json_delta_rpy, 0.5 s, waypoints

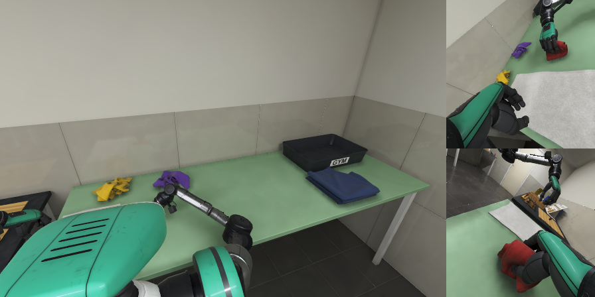R 546 -12 39, -3 24 -97, -8 97 24, 13, tips 17 29 124, 21 58 126, 4 55 126, -12 51 122, -28 50 110. L 537 326 148, 6 -6 -100, -71 70 -9, 19, tips 15 -30 124, 21 -64 125, 4 -64 126, -13 -64 121, -28 -66 109. Base. Camera -192 -113 774, 84 -31 -45, -34 -94 1

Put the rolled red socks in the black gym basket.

{"right": {"position": {"x": 0.0, "y": 0.1, "z": 45.5}, "grip": 0.00, "thumb": {"thumb_x": 3.0, "thumb_y": 40.1, "thumb_z": -17.8}, "index": {"index_x": -2.1, "index_y": -25.9, "index_z": -10.9}, "middle": {"middle_x": 1.1, "middle_y": -12.5, "middle_z": -5.9}, "ring": {"ring_x": 0.9, "ring_y": -4.8, "ring_z": -2.4}, "little": {"little_x": 0.0, "little_y": -1.5, "little_z": 0.0}}, "left": {"position": {"x": -0.1, "y": 0.0, "z": 0.1}, "thumb": {"thumb_x": -0.2, "thumb_y": 0.4, "thumb_z": 0.0}, "index": {"index_x": 0.0, "index_y": 0.1, "index_z": 0.0}, "middle": {"middle_x": 0.0, "middle_y": 0.1, "middle_z": 0.0}}, "base": {"forward": -0.1, "left": 0.2, "turn_left": 0.0}}
